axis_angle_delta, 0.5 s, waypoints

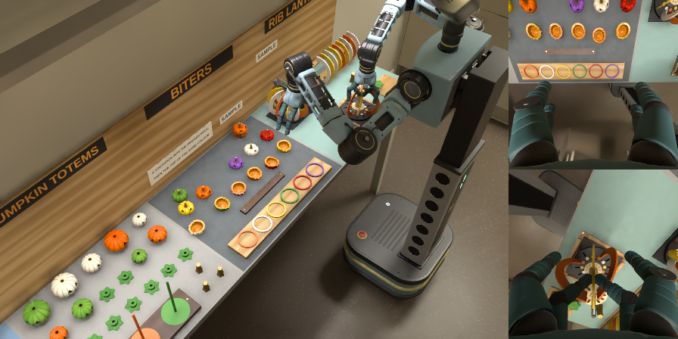R 318 26 158, 0 1 -100, 86 52 0, 87, tips 19 -52 131, 19 51 131, -19 8 129, -19 -8 129. L 338 458 339, 0 0 -100, 0 -100 0, 112, tips 19 66 131, 19 -66 131, -19 -66 131, -19 66 131. Base. Camera -385 1499 1514, 44 -50 -75, -76 -64 -2

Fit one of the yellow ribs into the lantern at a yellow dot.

right position: 0.1 -0.1 -0.6; rotation: -0.70 0.71 0.03 0.6; gripper: 8.7; index: 0.0 0.0 0.0; middle: 0.0 -0.5 -0.2; ring: 0.0 0.5 -0.2
left position: 0.0 0.0 0.0
base: 0.0 0.0 0.0
